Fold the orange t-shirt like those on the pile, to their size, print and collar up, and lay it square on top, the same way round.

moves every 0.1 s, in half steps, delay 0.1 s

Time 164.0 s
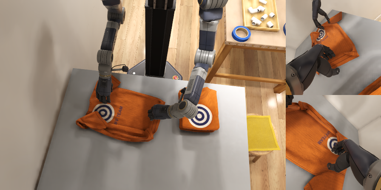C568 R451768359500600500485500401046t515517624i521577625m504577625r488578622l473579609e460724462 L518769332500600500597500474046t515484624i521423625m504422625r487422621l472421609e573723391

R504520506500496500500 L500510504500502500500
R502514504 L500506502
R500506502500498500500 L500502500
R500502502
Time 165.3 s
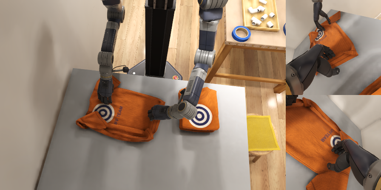C568 R451772360500600500487500401046t515517624i521577625m504577625r488578622l473579609e460723463 L518771332500600500596500474046t515484624i521423625m504422625r487422621l472421609e573723391

R500504502
R500504502
R500506502
hold
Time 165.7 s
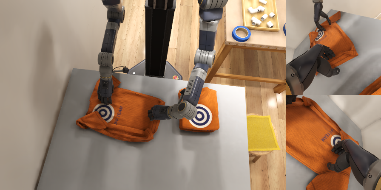C568 R451773360500600500487500401046t515517624i521577625m504577625r488578622l473579609e460723463 L518771332500600500596500474046t515484624i521423625m504422625r487422621l472421609e573723391

hold
R500500502
R500502502
R500504502
hold
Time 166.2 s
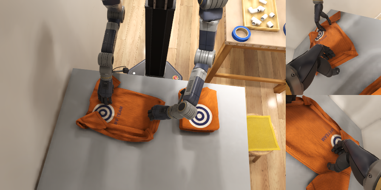C568 R451774359500600500487500401046t515517624i521577625m504577625r488578622l473579609e460723463 L518771332500600500596500474046t515484624i521423625m504422625r487422621l472421609e573723391

R502502502
R500504502
R500504502
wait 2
R500506502 L500500502
Rm501500501
Rt500501501
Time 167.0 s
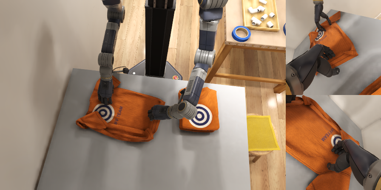C568 R451774359500600500487500401046t515516625i521577625m504576625r488578622l473579609e460723463 L518771333500600500596500474046t515484624i521423625m504422625r487422621l472421609e573723391

hold
Ri500501501m500501501
hold
Rt500507499i500495500m500495500r500495500l500495500
R500506504i500494500
Ri500493500m500494500r500495500
R500504504t500504500i500494500m500495500r500494500l500495500
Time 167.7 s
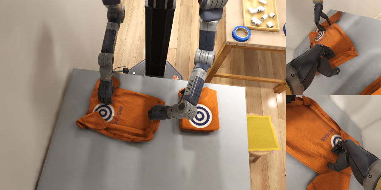C568 R451774359500600500487500401037t515521624i521573626m504573625r488573622l472575609e460724463 L518771333500600500596500474046t515484624i521423625m504422625r487422621l472421609e573724391

Rt500503500i500493500m500495500r500494500
R502506504t500503500i500493499m500495499r500494500l500495500
Rt500504500i500493500m500495500r500494500l500495500
Rt500504500i500493500m500495500r500494500l500495500
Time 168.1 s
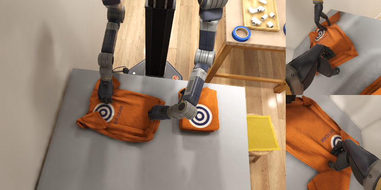C568 R451774359500600500487500401027t515523624i521566626m504566625r488566622l472570609e460723463 L518771333500600500596500474046t515484624i521423625m504422625r487422621l472421609e573724391

R500506504t500505500i500494500m500496500r500494500l500495500
Rt500505500i500493499m500495500r500494500l500495500
Rt500505500i500493499m500495500r500494500l500495500
Rt500505500i500494500m500495500r500494500l500495500
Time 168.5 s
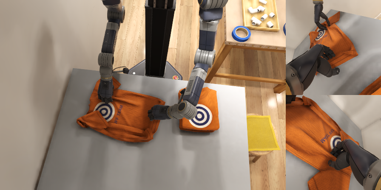C568 R451774359500600500487500401017t515528625i521559626m504561625r488559622l472563609e460723463 L518771333500600500596500474046t515484624i521423625m504422625r487422621l472421609e573723391

Rt500506500i500495500m500495500r500494500l500494500
R500506504t500506500i500494500m500495500r500494499l500494500
Rt500507500i500493499m500495500r500494499l500494500
R500506504t500507499i500493498m500495500r500495500l501494500
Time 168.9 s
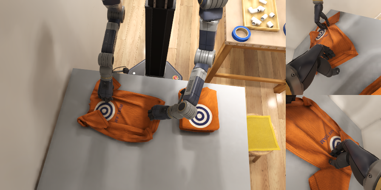C568 R451774359500600500487500401006t515533625i521553626m504555625r488551622l472556609e460724463 L518771333500600500596500474046t515484624i521423625m504422625r487422621l472421609e573723391

Rt500506499m500495500l501494500
Rt500503499m500494500
Rt501512497i499495499m500498499
R500506504t503529489i498486495m500494496
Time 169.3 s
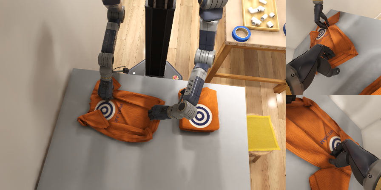C568 R451774359500600500487500401002t515533625i521550625m504550626r488547622l473550610e460724463 L518771333500600500596500474046t515484624i521423625m504422625r487422621l472421609e573723391

Rt506544477i497478489m501490493
Rt507548472i497475486m501487492
hold
hold
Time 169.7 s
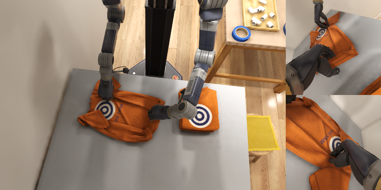C568 R451774359500600500487500401000t515536625i521550626m506551625r488547622l473549609e460723463 L518771333500600500596500474046t515484624i521423625m504422625r487422621l472421609e573723391

R500506502
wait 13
R500504502
hold
R500506502
hold
hold
hold
L500502500
L500504500
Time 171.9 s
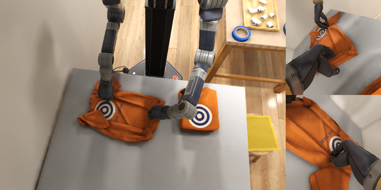C568 R451774359500600500487500401000t515536625i521551626m505551626r488547622l473549609e460723463 L518771332500600500596500474046t515484624i521423625m504422625r487422621l472421609e573723391

L500508502
L500510502
L500510502
L500508502
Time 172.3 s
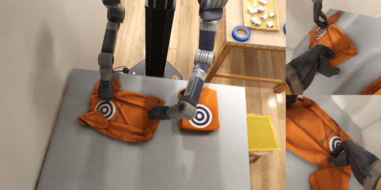C568 R451774359500600500487500401000t515536625i521551626m505551626r488547622l473549609e460723463 L518773333500600500596500473046t515484624i521423625m504422625r487422621l472421609e573724391

L500508502
L500506500
hold
Li500499500m500500501
hold
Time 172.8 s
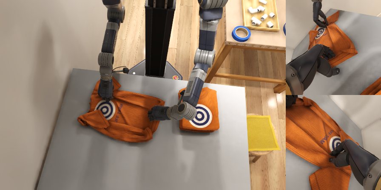C568 R451774359500600500487500401000t515536625i521551626m505551626r488547622l473549609e460723463 L518774332499600500596501473046t515484624i521423625m504423625r487422621l472421609e573723391

Lm499500501
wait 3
L502504500
L506504500
L510502498
L512504499i500499500
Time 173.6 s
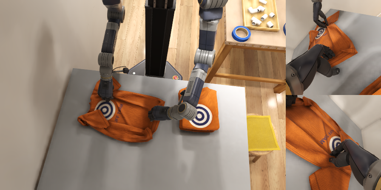C568 R451774359500600500487500401000t515536625i521551626m505551626r488547622l473549609e460724463 L519774332499600500596501473047t515484624i521422625m504422626r487422621l472421609e573724391

L514504497
L518504497m500501500
L520504495i500501501
L520504495
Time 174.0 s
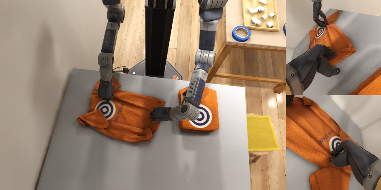C568 R451774359500600500487500401000t515536625i521551626m505551626r488547622l473549609e460724463 L522774331499600500596501473048t515484624i521420626m504421626r487422621l472421609e574723391

L520504497i500503500
L520504497m501503500
L522504495i500505500
L522504495i500505500
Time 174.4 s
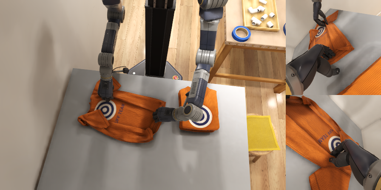C568 R451774359500600500487500401000t515536625i521551626m505551626r488547622l473549609e460724463 L525774330498600500596502473048t515484624i521422626m504420626r487422621l472421609e574723391

L520504495m500505499
L516504497i500502499
L512502497i500499499
L510502498m499500500
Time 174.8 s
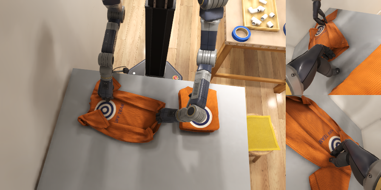C568 R451774359500600500487500401000t515536625i521551626m505551626r488547622l473549609e460724463 L529774329499600500596501473044t515484624i521424625m504425625r487422621l472421609e575723391

L508502500i500499500m500499500
Lm500498500
hold
hold
hold
